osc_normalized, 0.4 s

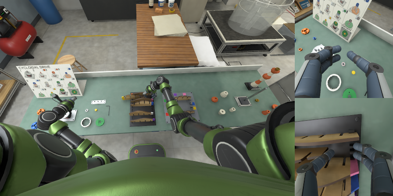R 574 -51 40, 0 11 -99, -1 -99 -11, 42, tips 0 -30 146, 12 29 147, -12 28 147. L 458 506 255, 63 44 -64, 57 -82 0, 13, tips 0 15 145, 12 -14 146, -12 -14 146. Base. Camera 98 -3 920, 46 -3 -89, -6 -100 0

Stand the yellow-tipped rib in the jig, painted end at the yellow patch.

[0.010, 0.022, 0.143, -0.004, -0.046, 0.069, 0.72, 0.000, 0.083, 0.001, 0.000, -0.081, 0.004, 0.000, -0.078, 0.000, 0.000, 0.000, 0.000, 0.000, 0.000, 0.000, 0.80, 0.000, 0.000, 0.000, 0.000, 0.000, 0.000, 0.000, 0.000, 0.000, 0.000, 0.000, 0.000]
